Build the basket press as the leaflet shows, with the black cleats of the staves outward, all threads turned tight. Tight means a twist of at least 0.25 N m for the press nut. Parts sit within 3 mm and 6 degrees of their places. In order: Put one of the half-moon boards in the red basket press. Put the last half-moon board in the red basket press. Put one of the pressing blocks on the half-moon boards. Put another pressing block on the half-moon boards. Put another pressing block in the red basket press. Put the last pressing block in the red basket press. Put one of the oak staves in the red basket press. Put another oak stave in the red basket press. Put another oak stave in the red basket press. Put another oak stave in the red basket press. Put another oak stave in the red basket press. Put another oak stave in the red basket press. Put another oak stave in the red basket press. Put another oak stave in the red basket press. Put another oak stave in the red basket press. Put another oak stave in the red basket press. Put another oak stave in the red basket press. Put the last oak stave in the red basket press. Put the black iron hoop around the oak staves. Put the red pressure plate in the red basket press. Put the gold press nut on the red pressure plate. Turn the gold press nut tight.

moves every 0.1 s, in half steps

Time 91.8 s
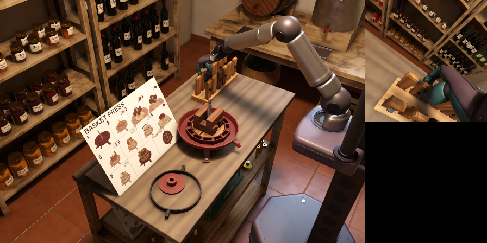C540 R529749637500600500418500557009t515535624i523559625m506559625r490543556l478542551e600650566

R503444501e525480498
R502406499e523472476
R502378496
R502358492
R505350485
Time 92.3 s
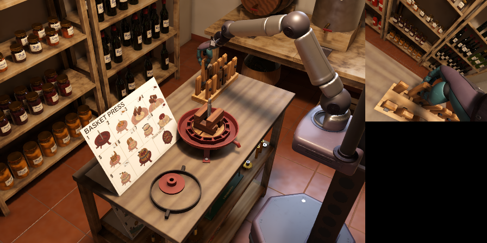C540 R529730637500600500418500557009t515535624i523559625m506559625r490543556l478542551e607644562

R508350471
R512358452
R519380422
R524410392
R527448368
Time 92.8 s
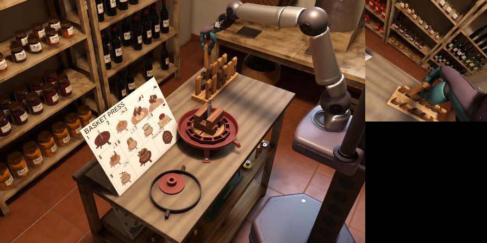C540 R531703625500600500418499557009t515535624i523559625m506559625r490543556l478542551e617635549

R530476357
R531494352
R530498350500500500500
R532498349
R532498349
